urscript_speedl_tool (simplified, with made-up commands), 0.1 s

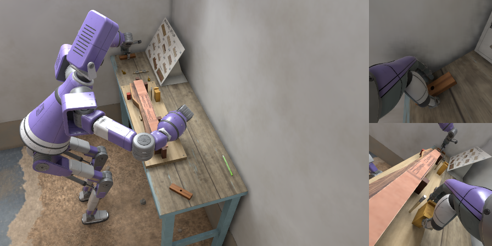R 24 1234 1165, -1 100 -1, -34 0 94, 42, tips 15 18 124, 23 75 126, 6 75 125, -10 43 56. L -322 1305 1925, 0 100 -1, 40 0 -91, 48, tips 15 -15 125, 24 -78 126, 6 -79 125, -10 -40 66. Base. Camera 2107, 5 72 70, 100 -7 0

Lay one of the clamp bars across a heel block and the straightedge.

right: speedl(in_tool([0.000, 0.000, 0.000, 0.00, 0.00, 0.00]), a=5)
right: rq_move(181)
right: set_thumb([0.000, 0.000, 0.000])
right: set_index([0.000, 0.000, 0.000])
right: set_middle([0.000, 0.000, 0.000])
right: set_ring([0.000, 0.000, 0.000])
left: speedl(in_tool([0.000, 0.000, 0.000, 0.00, 0.00, 0.00]), a=5)
left: rq_move(139)
left: set_thumb([0.000, 0.009, 0.000])
left: set_index([0.000, 0.000, 0.000])
left: set_middle([0.000, -0.025, 0.000])
left: set_ring([0.000, 0.000, 0.000])
set_base([0.000, 0.000, 0.00])
